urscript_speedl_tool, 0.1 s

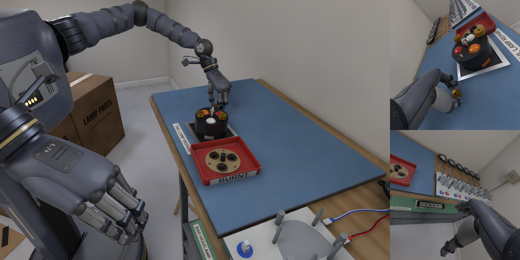R -132 289 195, 0 100 0, 98 0 -18, 96, tips 15 -12 123, 21 106 124, 4 106 125, -13 107 122, -28 104 102. L 87 454 785, 0 100 0, -62 0 79, 16, tips 15 -31 124, 24 -61 125, 7 -63 125, -10 -41 57, -21 -40 52. Base. Camera 497, 1 59 81, 100 -1 0

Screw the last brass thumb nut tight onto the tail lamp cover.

speedl(in_tool([0.000, 0.000, 0.000, 0.00, 0.00, 0.00]), a=5) # right
rq_move(0) # right
set_thumb([0.000, 0.000, 0.000]) # right
set_index([0.000, 0.000, 0.000]) # right
set_middle([0.000, 0.000, 0.000]) # right
set_ring([0.000, 0.000, 0.000]) # right
set_little([0.000, 0.000, 0.000]) # right
speedl(in_tool([0.017, -0.011, -0.170, 0.00, 0.00, -0.53]), a=5) # left
rq_move(251) # left
set_thumb([0.000, 0.000, 0.000]) # left
set_index([0.000, 0.000, 0.000]) # left
set_middle([0.000, 0.000, 0.000]) # left
set_ring([0.000, 0.000, 0.000]) # left
set_little([0.000, 0.000, 0.000]) # left
set_base([0.000, 0.000, 0.00])
